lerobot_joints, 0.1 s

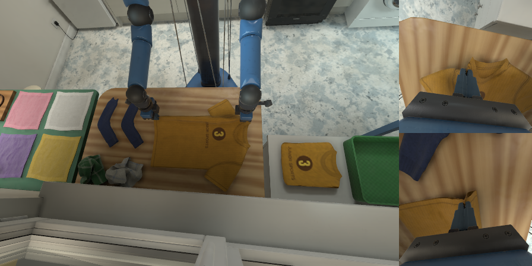R joints 1 8 72 0 -79 -91, 471 -225 209, 0 0 -100, -100 1 0, 4. L joints 0 9 71 0 -79 -91, 474 217 209, 0 0 -100, 100 -1 0, 4. Torso joints 840. Base. Camera 821 124 1028, -31 -13 -94, -6 99 -12
{"right_j1.pos": 1.4, "right_j2.pos": 7.6, "right_j3.pos": 71.7, "right_j4.pos": 0.1, "right_j5.pos": -79.2, "right_j6.pos": -90.9, "right_grip.pos": 4, "left_j1.pos": 0.2, "left_j2.pos": 8.5, "left_j3.pos": 70.6, "left_j4.pos": 0.1, "left_j5.pos": -79.4, "left_j6.pos": -90.8, "left_grip.pos": 4, "t1.pos": 840.1, "forward.pos": 0.0, "left.pos": 0.0, "turn_left.pos": 0.0}

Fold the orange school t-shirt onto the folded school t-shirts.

{"right_j1.pos": 1.4, "right_j2.pos": 7.5, "right_j3.pos": 72.4, "right_j4.pos": 0.1, "right_j5.pos": -79.7, "right_j6.pos": -90.8, "right_grip.pos": 0, "left_j1.pos": 0.3, "left_j2.pos": 8.1, "left_j3.pos": 71.7, "left_j4.pos": 0.3, "left_j5.pos": -79.6, "left_j6.pos": -91.0, "left_grip.pos": 0, "t1.pos": 840.1, "forward.pos": 0.0, "left.pos": -0.2, "turn_left.pos": 0.0}
